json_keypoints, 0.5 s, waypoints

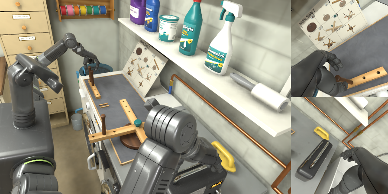R 438 -400 333, 0 0 -100, 100 0 0, 96, tips 15 -12 123, 21 106 124, 4 106 125, -13 107 122, -28 104 102. L 400 538 171, 0 0 -100, -99 -14 0, 37, tips 15 -21 125, 23 -73 125, 6 -73 125, -10 -40 66, -21 -39 60. Base. Camera 167 -611 762, 41 72 -57, 89 -44 8
{"right": {"points": [438.0, -399.5, 452.6, 379.6, -399.5, 332.8, 495.6, -399.6, 332.4], "thumb": [15.0, -12.0, 123.1], "index": [21.1, 105.6, 124.2], "middle": [3.9, 106.3, 125.3], "ring": [-12.5, 106.7, 121.6], "little": [-28.1, 104.4, 102.2]}, "left": {"points": [400.3, 538.5, 291.4, 371.9, 534.0, 171.4, 428.7, 541.8, 171.4], "thumb": [15.3, -20.6, 124.6], "index": [23.3, -72.9, 125.2], "middle": [6.0, -72.7, 124.9], "ring": [-9.9, -40.0, 65.9], "little": [-21.4, -38.8, 59.7]}, "base": [0.0, 0.0, 0.000]}

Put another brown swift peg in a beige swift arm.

{"right": {"points": [437.9, -400.0, 453.4, 379.7, -400.0, 333.5, 495.7, -400.0, 333.3]}, "left": {"points": [405.4, 571.2, 244.4, 377.5, 566.7, 124.3, 434.1, 576.1, 124.5], "thumb": [15.3, -20.5, 124.7], "index": [23.1, -73.5, 125.0], "middle": [6.0, -72.6, 124.9], "ring": [-9.9, -40.0, 65.5], "little": [-21.2, -38.8, 59.7]}, "base": [0.0, -0.1, 0.000]}
